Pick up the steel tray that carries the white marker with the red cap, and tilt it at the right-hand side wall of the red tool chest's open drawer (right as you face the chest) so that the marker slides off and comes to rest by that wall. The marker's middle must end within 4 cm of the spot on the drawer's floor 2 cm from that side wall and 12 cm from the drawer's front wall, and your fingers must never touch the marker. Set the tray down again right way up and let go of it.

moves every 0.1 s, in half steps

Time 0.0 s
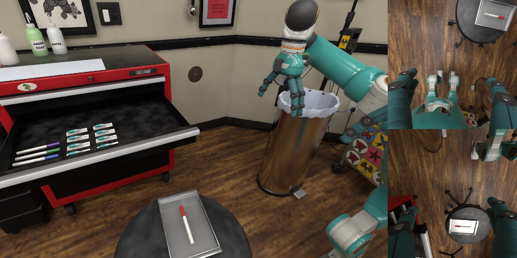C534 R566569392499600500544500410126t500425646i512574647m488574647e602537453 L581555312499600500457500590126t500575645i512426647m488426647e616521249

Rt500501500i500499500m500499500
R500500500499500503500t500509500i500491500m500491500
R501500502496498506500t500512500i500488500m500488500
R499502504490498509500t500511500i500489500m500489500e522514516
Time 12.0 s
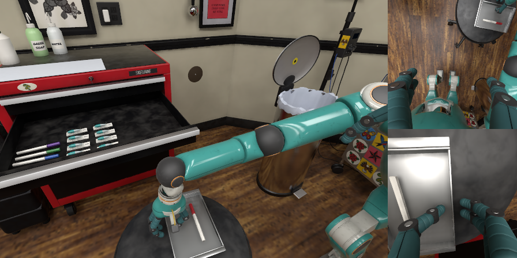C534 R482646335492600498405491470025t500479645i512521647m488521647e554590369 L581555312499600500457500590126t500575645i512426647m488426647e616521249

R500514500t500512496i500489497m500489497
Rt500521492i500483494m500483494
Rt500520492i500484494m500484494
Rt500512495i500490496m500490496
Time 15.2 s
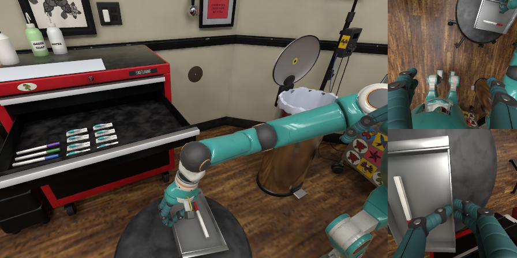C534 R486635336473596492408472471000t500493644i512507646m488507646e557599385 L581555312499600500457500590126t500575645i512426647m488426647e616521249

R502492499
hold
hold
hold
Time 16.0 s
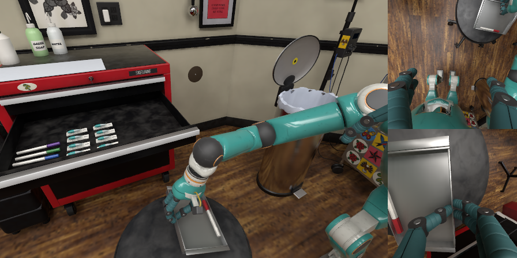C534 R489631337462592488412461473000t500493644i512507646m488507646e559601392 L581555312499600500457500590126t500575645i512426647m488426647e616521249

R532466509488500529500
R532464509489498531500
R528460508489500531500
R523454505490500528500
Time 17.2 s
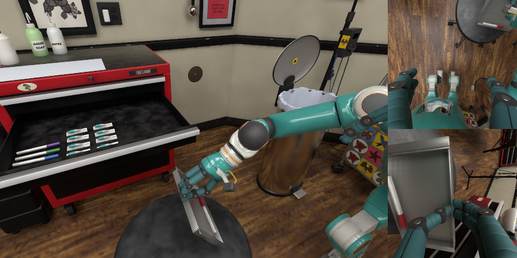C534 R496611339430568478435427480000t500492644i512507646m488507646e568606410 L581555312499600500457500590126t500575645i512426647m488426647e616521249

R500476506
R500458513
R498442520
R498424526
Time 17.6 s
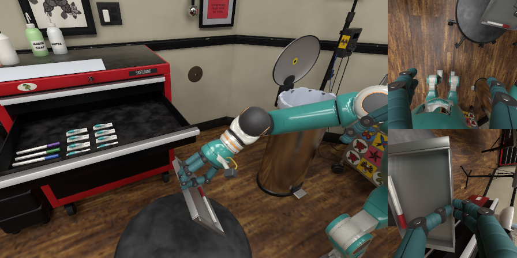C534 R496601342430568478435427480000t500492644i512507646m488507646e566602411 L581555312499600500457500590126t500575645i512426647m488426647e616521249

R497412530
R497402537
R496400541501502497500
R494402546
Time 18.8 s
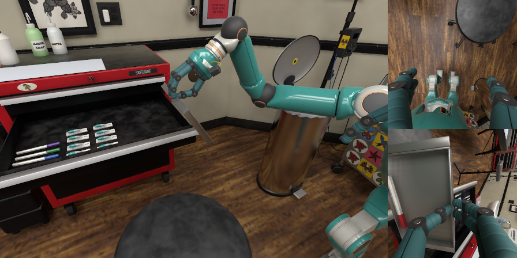C534 R487559388431566469440425474000t500492644i512507646m488507646e567580427 L581555312499600500457500590126t500575645i512426647m488426647e616521249

R463496602495492512500
R461500601493494517500
R458504598492496520500
R455508596490498522500t500524485m500483492e509528501
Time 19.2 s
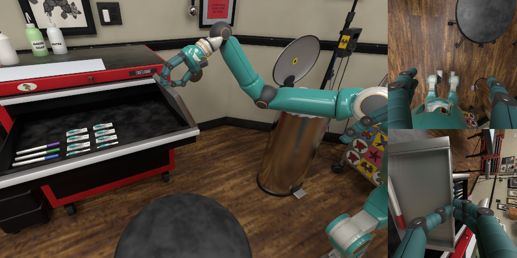C534 R478559410425554462452416476000t500492644i512507646m488507646e571584431 L581555312499600500457500590126t500575645i512426647m488426647e616521249

R454512592489500525500
R458522585486500528500
R466528576485502532500
R477538560485502532500
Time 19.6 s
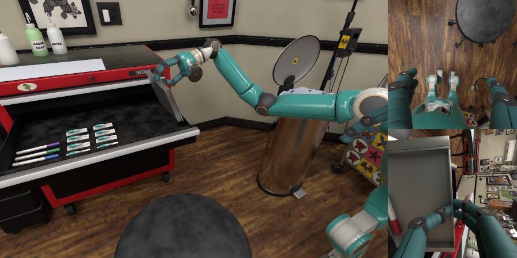C534 R469564429415531457472405486000t500493644i512507646m488507646e572591430 L581555312499600500457500590126t500575645i512426647m488426647e616521249

R491546545485502532500
R506550532483502533500
R517550522484502535500
R523544514484500535500
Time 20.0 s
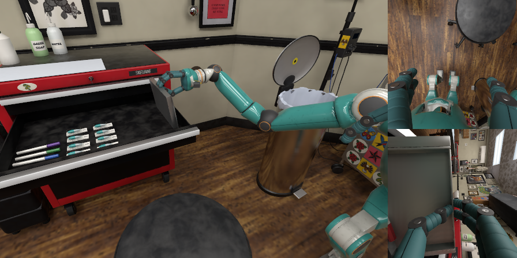C534 R471575436410503456497400499000t500493644i512507646m488507646e577607425 L581555312499600500457500590126t500575645i512426647m488426647e616521249

R525540511483500533500
R524528509483500533500
R524520509484500535500e502534455
R525514511484500535500e499524456
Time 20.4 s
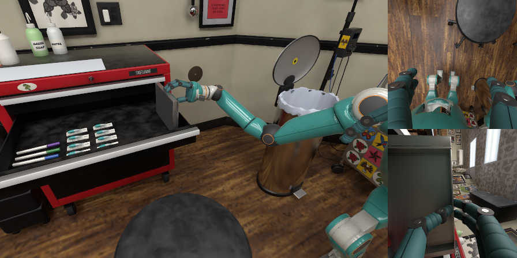C534 R477581439413475458523403511000t500494643i512507646m488507647e580618416 L581555312499600500457500590126t500575645i512426647m488426647e616521249

R527512512483500533500e497518465
R535512516484500530500
R540510519486500528500
R542512520487498525500t500521487m500482491
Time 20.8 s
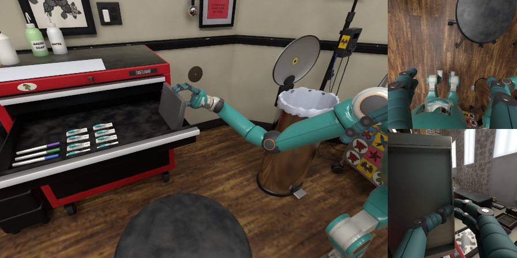C534 R485583443421451462544413521000t500494643i512508647m488507647e581623410 L581555312499600500457500590126t500575645i512426647m488426647e616521249

R542514520490498522500
R542520518491500518500
R537520518494500513500
R530518516495498510500
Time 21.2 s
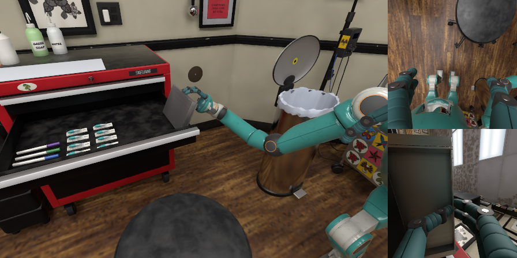C534 R494587447428440465554420526000t500494643i512508647m488507647e583625409 L581555312499600500457500590126t500575645i512426647m488426647e616521249

R523518514496498508500
R515514508497500505500
R509508503
R504504501
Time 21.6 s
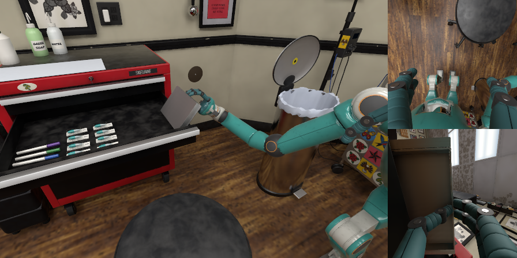C534 R497590448430437466557422528000t500493643i512508647m488507646e584626409 L581555312499600500457500590126t500575645i512426647m488426647e616521249

R503502501
hold
hold
R495494497503500497500
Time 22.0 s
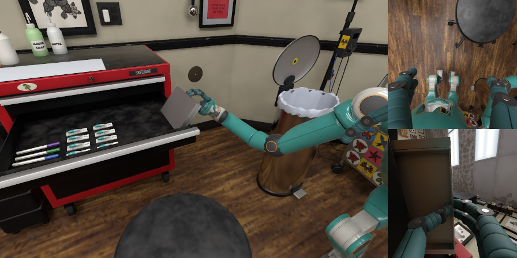C534 R497590448430437466556422527000t500493643i512508647m488507646e584626409 L581555312499600500457500590126t500575645i512426647m488426647e616521249

R488484495506500492500
R480474490508500485500
R472466484512500477500
R464462480516500470500
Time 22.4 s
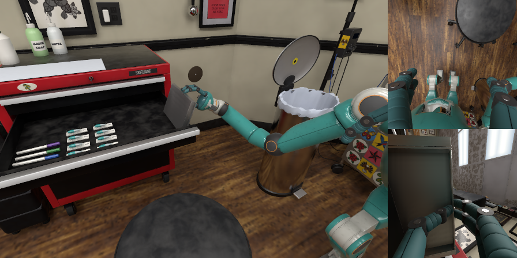C534 R491585446422450462545413522000t500494643i512508647m488507647e584625410 L581555312499600500457500590126t500575645i512426647m488426647e616521249

R460458479517500467500i500481490
R460460479517502467500
R460464481517502467500
R463466482516500465500
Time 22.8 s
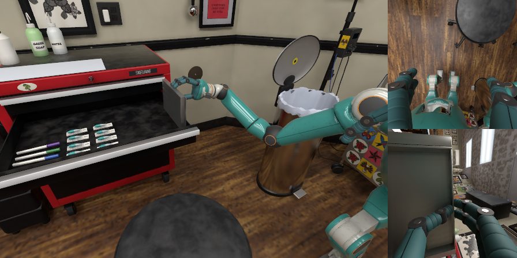C534 R482577441412477458521403510000t500494643i512508647m488507647e584621417 L581555312499600500457500590126t500575645i512426647m488426647e616521249

R465464484516500465500e484454541
R470466484517500467500t500520488m500481490
R470466484517500467500
R470470484516502465500
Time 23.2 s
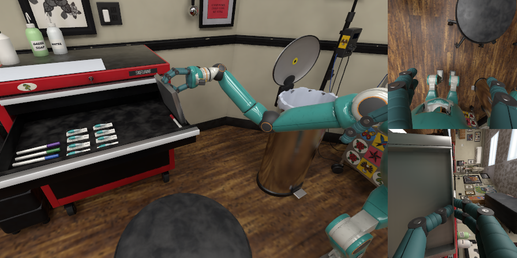C534 R474570437410506456494400497000t500494643i512508647m488507647e580609427 L581555312499600500457500590126t500575645i512426647m488426647e616521249

R469472483517504467500
R468476479517508467500
R469480474516510465500
R469484474515512468500
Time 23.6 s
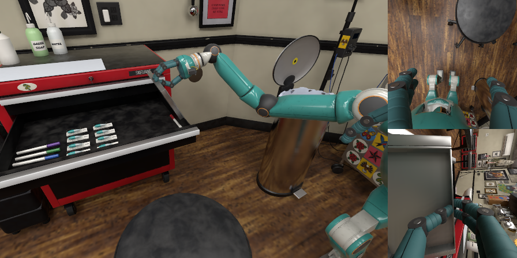C534 R467566432413534464468406487000t500494643i512507646m488507647e574593432 L581555312499600500457500590126t500575645i512426647m488426647e616521249

R469486474513512469500
R471486476512510471500
R477486480511510475500
R483490487507508481500
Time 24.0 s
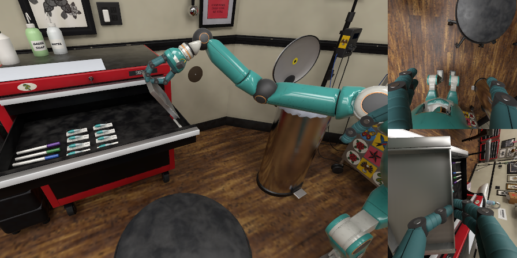C534 R461564427420554474449416483000t500493643i512507646m488507646e568577430 L581555312499600500457500590126t500575645i512426647m488426647e616521249

R491494490503504489500
R496496495503502495500
hold
hold
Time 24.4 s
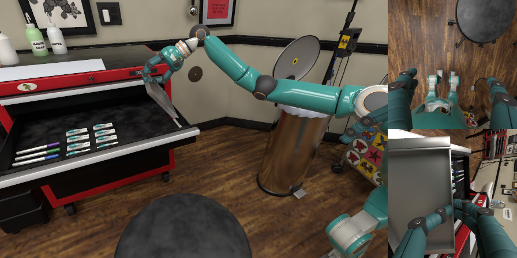C534 R460564426422557476445418483000t500493643i512507646m488507646e566573428 L581555312499600500457500590126t500575645i512426647m488426647e616521249

R505496490
R511494475499500498500
R520488456500502494500
R527484439500502494500
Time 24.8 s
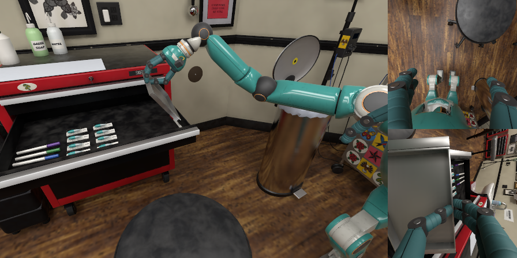C534 R463562419423559477443419483000t500493643i512507646m488507646e566574428 L581555312499600500457500590126t500575645i512426647m488426647e616521249

R535484419502502493500
R540486409502502493500
R543488404502502493500
R543492404501502491500
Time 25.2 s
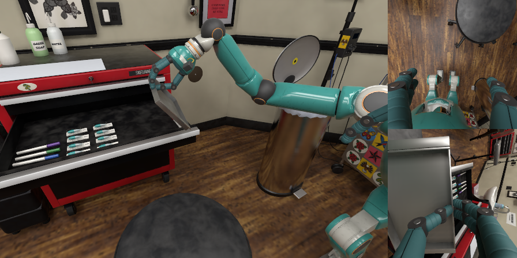C534 R472560399426564479439423483000t500493643i512507646m488507646e566576426 L581555312499600500457500590126t500575645i512426647m488426647e616521249

R542496402501500491500
R542498402502500493500
R543500404501500496500
R545502404499500496500
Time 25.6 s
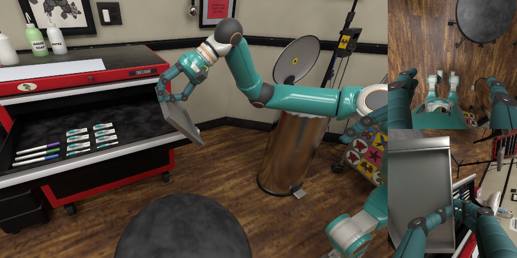C534 R481560377428567481435426483000t500493644i512507646m488507646e562577421 L581555312499600500457500590126t500575645i512426647m488426647e616521249

R544510406501500496500
R541518411
R537534419
R534554428
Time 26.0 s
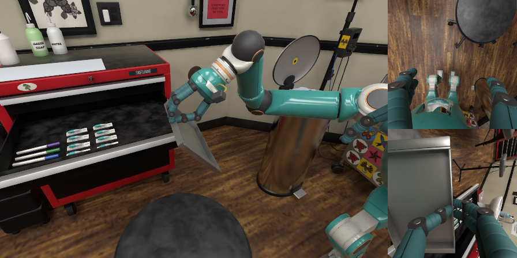C534 R490566358429568481434427483000t500493644i512507646m488507646e559580413 L581555312499600500457500590126t500575645i512426647m488426647e616521249

R527574439500498500500
R520586450500496500500
R516592457499496498500
R515596462499496498500
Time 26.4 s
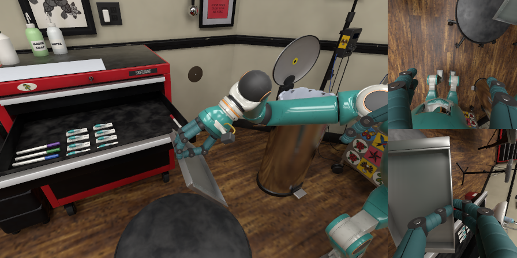C534 R494586347429568480435427481000t500493644i512507646m488507646e561591411 L581555312499600500457500590126t500575645i512426647m488426647e616521249

R514598464499496498500
R511598467499496498500
R508596472501496496500
R507592477503496491500
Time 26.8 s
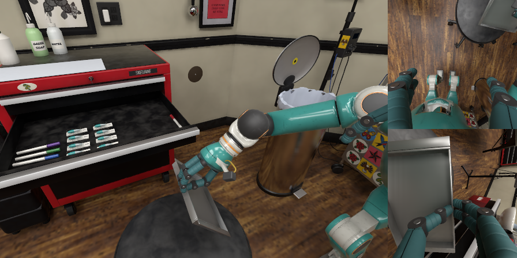C534 R496608340432570478433428479000t500493644i512507646m488507646e566603410 L581555312499600500457500590126t500575645i512426647m488426647e616521249

R501584485505498484500
R494576489508500479500
R486562490508500472500
R479550492511500467500
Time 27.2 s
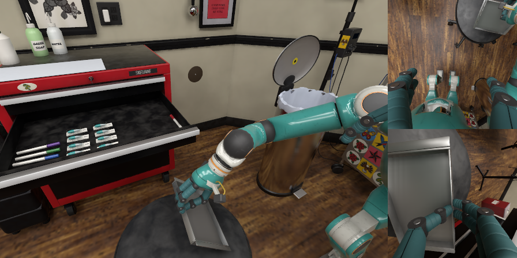C534 R494624338446582482422443476000t500493644i512507646m488507646e566607405 L581555312499600500457500590126t500575645i512426647m488426647e616521249

R472540492512500467500
R468536491512500467500
R470534491511500469500
R472532492510500472500
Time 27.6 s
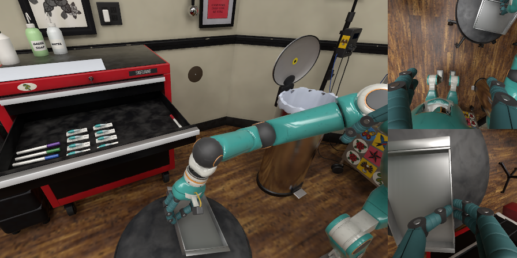C534 R488633336468594489410467471000t500493644i512507646m488507646e559602392 L581555312499600500457500590126t500575645i512426647m488426647e616521249

R477532495509500476500
R482532495506500479500
R486534496505500484500
R486534496506500486500
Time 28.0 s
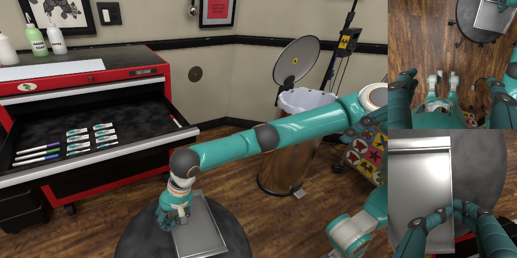C534 R484641335484598494406482470000t500493644i512507646m488507646e556596380 L581555312499600500457500590126t500575645i512426647m488426647e616521249

R487530498506500487500
R491524499505502490500
R496516499502502493500
R496508501501500496500
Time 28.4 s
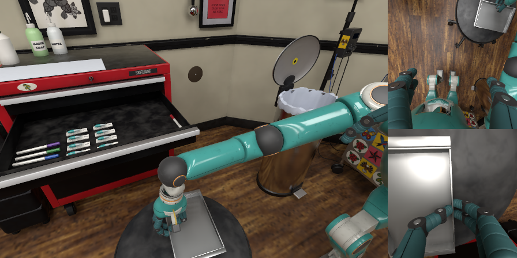C534 R483646334491600496405491470000t500493643i512507646m488507646e555591371 L581555312499600500457500590126t500575645i512426647m488426647e616521249

R498504501
hold
R500500500
hold
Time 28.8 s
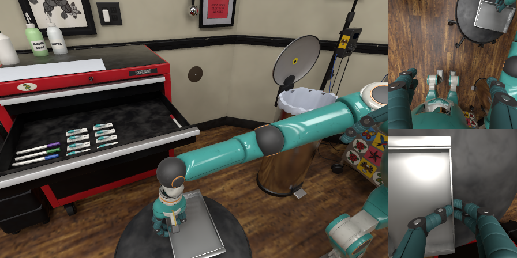C534 R483647334492600496405491470000t500493643i512507646m488507646e555590369 L581555312499600500457500590126t500575645i512426647m488426647e616521249

Rt500516491i500486493m500486493
Rt500506498i500495498m500495498
Rt500499500i500501500m500501500
Rt500498500i500502500m500502500
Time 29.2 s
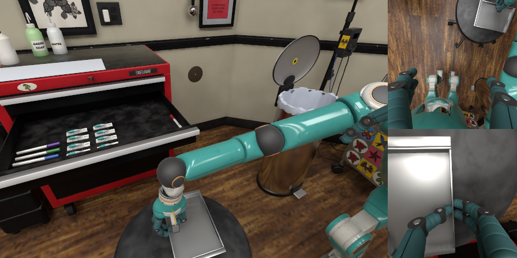C534 R483647334491600496405491470000t500492644i512509647m488509647e555590369 L581555312499600500457500590126t500575645i512426647m488426647e616521249

Rt500497500i500503500m500503500
Rt500496500i500504500m500504500
Rt500491501i500507500m500508500
Rt500491501
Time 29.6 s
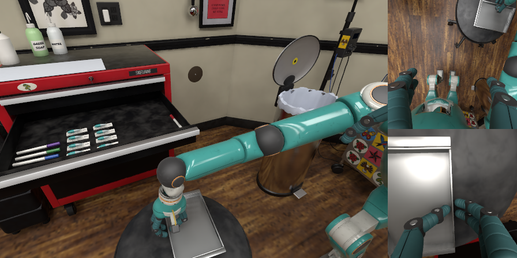C534 R483646334491600496405491470011t500486644i512514647m488514647e555590369 L581555312499600500457500590126t500575645i512426647m488426647e616521249

Rt500492501
Rt500494501
Rt500491501i500505500m500505500
R500496500t500481501i500513500m500512500
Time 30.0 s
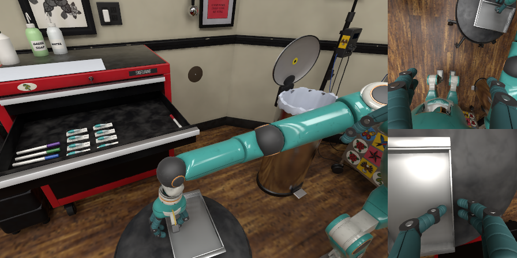C534 R483646334492600496405491470023t500479645i512518647m488519647e555590369 L581555312499600500457500590126t500575645i512426647m488426647e616521249

R500486500t500475500i500516500m500515500
R500470500t500481500
R500454500t500497500
R499438498t500505501
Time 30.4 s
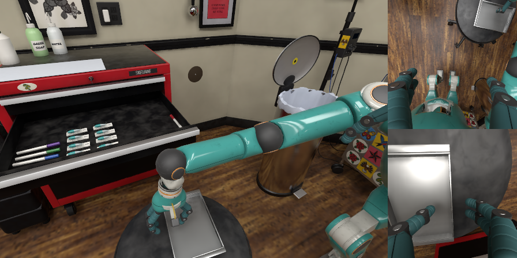C534 R483638334491600497405491470055t500460645i512532647m488532647e554588371 L581555312499600500457500590126t500575645i512426647m488426647e616521249

R499426498t500507500
R500422500
R500428500t500502500
R499448498
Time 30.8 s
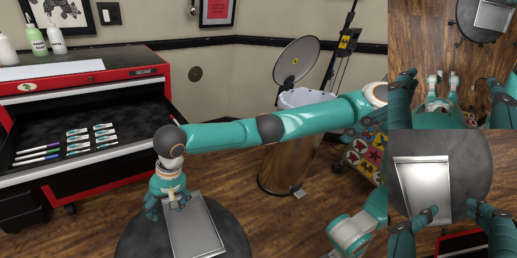C534 R483622334491600496405490470050t500465645i512533647m488533647e552582371 L581555312499600500457500590126t500575645i512426647m488426647e616521249

R499466498
R500484500
hold
hold
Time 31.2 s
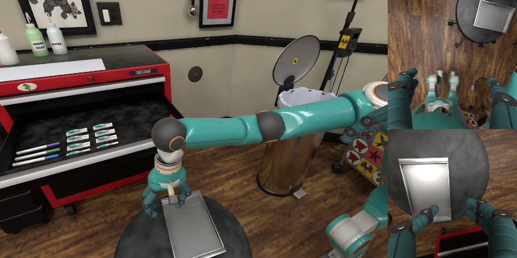C534 R483619334492600496405491470050t500466646i512533647m488533647e552579370 L581555312499600500457500590126t500575645i512426647m488426647e616521249

hold
hold
hold
hold
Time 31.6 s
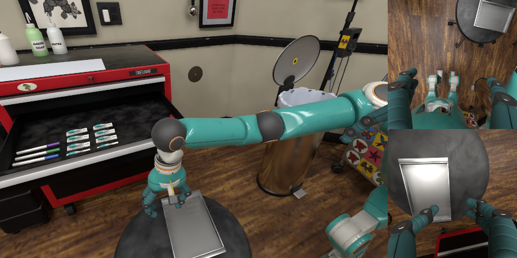C534 R483619334491600496405491470050t500466646i512533647m488533647e552579370 L581555312499600500457500590126t500575645i512426647m488426647e616521249

hold
hold
hold
hold
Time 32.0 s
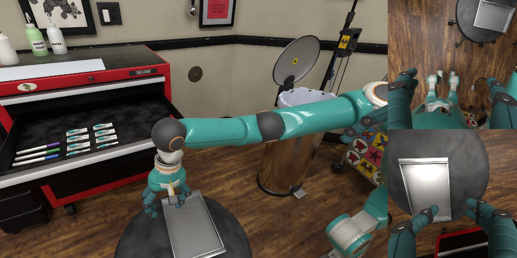C534 R483619334491600496405491470050t500466646i512533647m488533647e552579370 L581555312499600500457500590126t500575645i512426647m488426647e616521249

hold
hold
hold
hold
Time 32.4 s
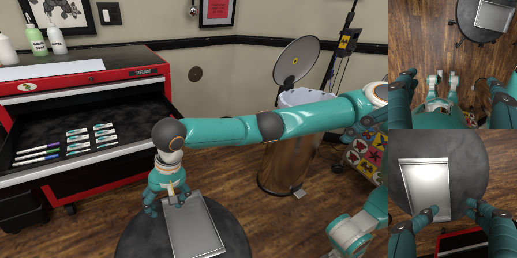C534 R483619334492600496405491470050t500466646i512533647m488533647e552579370 L581555312499600500457500590126t500575645i512426647m488426647e616521249

done
